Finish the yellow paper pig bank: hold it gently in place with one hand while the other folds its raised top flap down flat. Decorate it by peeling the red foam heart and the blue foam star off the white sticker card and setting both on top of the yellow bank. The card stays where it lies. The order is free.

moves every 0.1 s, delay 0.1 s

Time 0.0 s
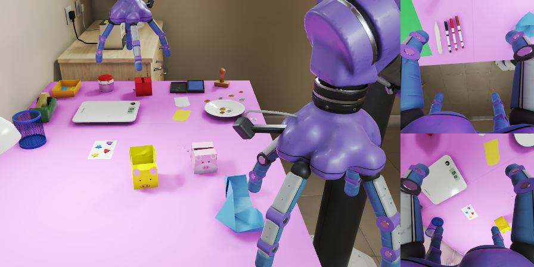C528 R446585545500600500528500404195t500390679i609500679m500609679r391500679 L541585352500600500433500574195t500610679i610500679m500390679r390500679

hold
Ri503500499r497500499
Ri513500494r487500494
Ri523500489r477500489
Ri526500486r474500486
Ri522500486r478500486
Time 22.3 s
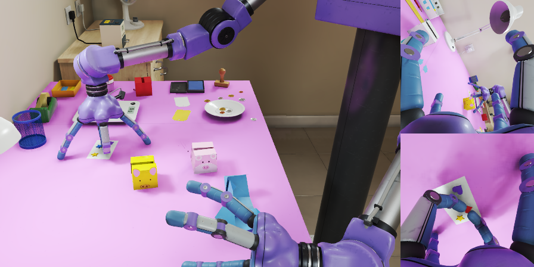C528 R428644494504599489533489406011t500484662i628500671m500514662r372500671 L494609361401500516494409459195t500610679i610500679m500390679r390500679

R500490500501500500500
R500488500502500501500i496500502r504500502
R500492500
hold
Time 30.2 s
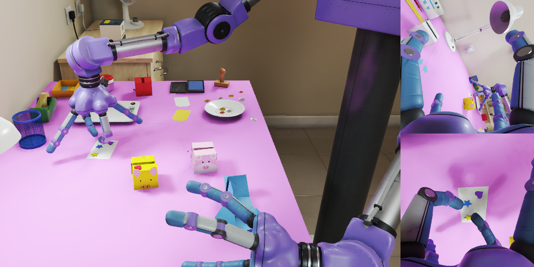C528 R421639501500600500563500422030t500476663i646500657m500525663r354500658 L494609361401500516494409459195t500610679i610500679m500390679r390500679

R500515500
R500512500
R501509500
R500507499
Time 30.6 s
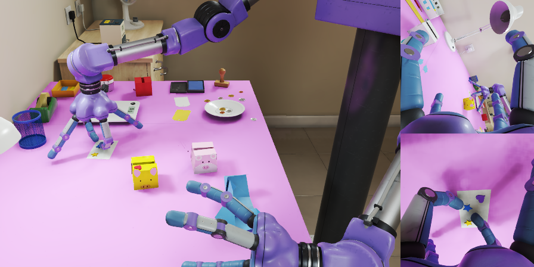C528 R421644501500600500563500422030t500476663i646500657m500525663r354500658 L494609361401500516494409459195t500610679i610500679m500390679r390500679

R500504500
R500501500500501500500
Rt500499500
R500501500
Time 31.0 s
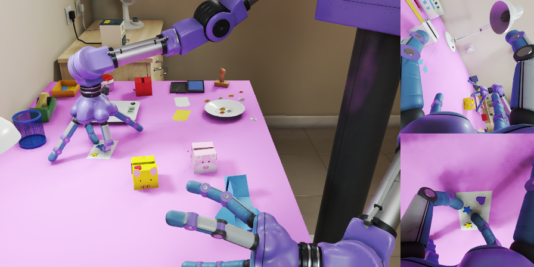C528 R421646501500600500562500422029t500476663i646500657m500525663r354500658 L494609361401500516494409459195t500610679i610500679m500390679r390500679

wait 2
Rt500504501m500496501
hold
Rt500505500m500495500
Rt500505500m500495500
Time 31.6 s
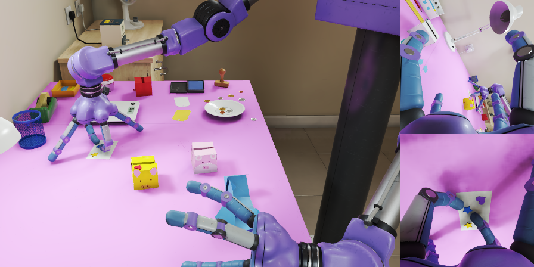C528 R421646501500600500562500422023t500479663i646500657m500521663r354500658 L494609361401500516494409459195t500610679i610500679m500390679r390500679

Rt500505500m500495500
Rt500505500m500495500
Rt500502500m500499500
Rt500501499i498500501m500498498r501500501
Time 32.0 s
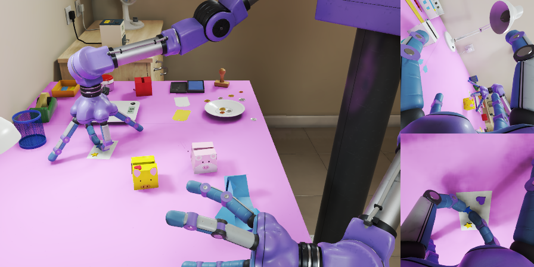C528 R421646501500600500562500422014t500484663i646500657m500517663r354500658 L494609361401500516494409459195t500610679i610500679m500390679r390500679

Rt500502497i494500505m500495496r505500504
Ri492500506r509500507
Rt500503498i492500506r508500507
R500500500i492500506r508500506
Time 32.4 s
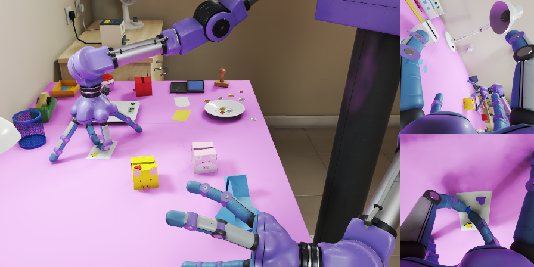C528 R421646501500600500562500422014t500484662i640500662m500517662r360500663 L494609361401500516494409459195t500610679i610500679m500390679r390500679

Ri492500506m500496498r508500506
hold
Ri492500505r508500506
Ri492500505
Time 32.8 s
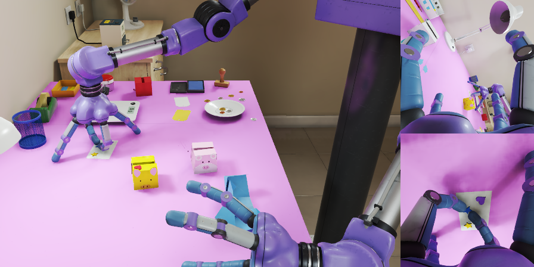C528 R421646501500600500562500422012t500484662i635500666m500516662r364500666 L494609361401500516494409459195t500610679i610500679m500390679r390500679

R501500500503500502500
R501500500505500504500i492500505r504500503
R502500499506500505500i492500505
R501498500506500504500
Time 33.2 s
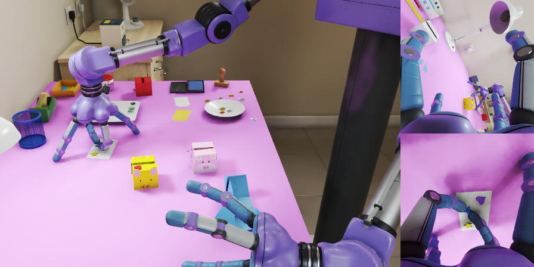C528 R421645501496600505562506422012t500484662i631500668m500516662r366500668 L494609361401500516494409459195t500610679i610500679m500390679r390500679

R500496500504500503500i492500505
R500493500i492500504
R500490500499500500500
R499488500498500499500
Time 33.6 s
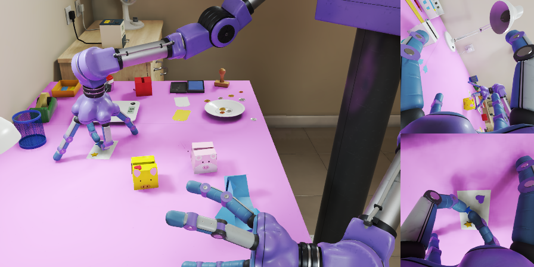C528 R421643501493599509562511422012t500484662i623500673m500516662r368500669 L494609361401500516494409459195t500610679i610500679m500390679r390500679

R499492500
R500497500
hold
hold
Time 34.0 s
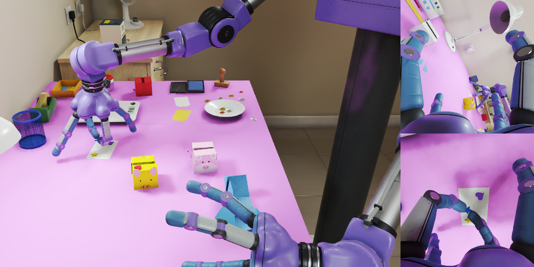C528 R421640501494600508562510422012t500484662i621500674m500516662r368500669 L494609361401500516494409459195t500610679i610500679m500390679r390500679

hold
R500487500500499499500
R501474498500497499500
R508465491499494500500
R518468482499490499500
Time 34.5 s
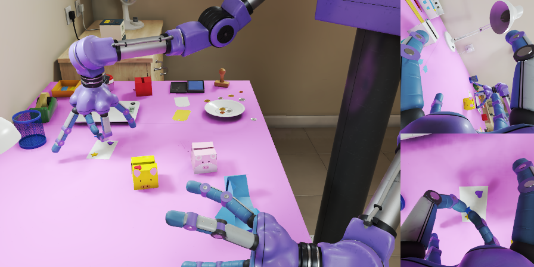C528 R422633500494600507564509424012t500484662i621500674m500516662r368500669 L494609361401500516494409459195t500610679i610500679m500390679r390500679

R528479471500486498500
R535492463500484497500
R539500460499483497500 L503497503
R539500460499482497500
